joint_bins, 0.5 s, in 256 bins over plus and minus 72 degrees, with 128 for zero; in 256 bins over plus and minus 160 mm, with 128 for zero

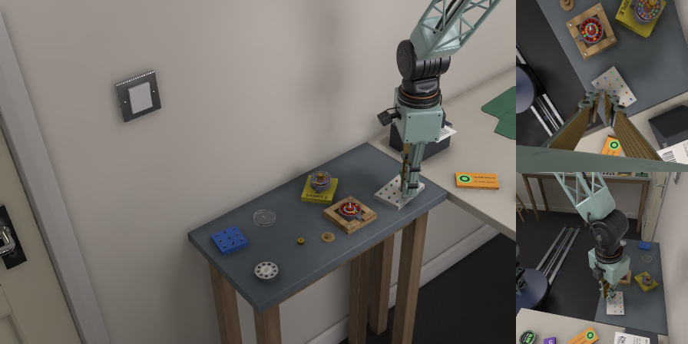R joints 20 54 90 1 36 104, 843 -290 47, 0 1 -100, 82 -57 -1, 12. Torso joints 161. Camera 70 636 990, 67 -43 -60, -58 -81 -7

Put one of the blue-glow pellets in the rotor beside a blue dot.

128 128 128 128 128 128 17 128
